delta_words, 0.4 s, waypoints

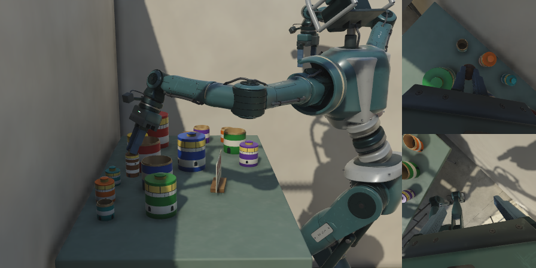R 445 267 2086, 0 100 0, 60 0 80, 110. L -200 421 1367, -39 90 -21, -48 0 88, 17. Base. Camera 602, 0 27 96, 100 0 0

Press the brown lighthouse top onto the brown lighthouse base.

L left 72 down 41 near 80 tipaway 0 close 17 B500500500
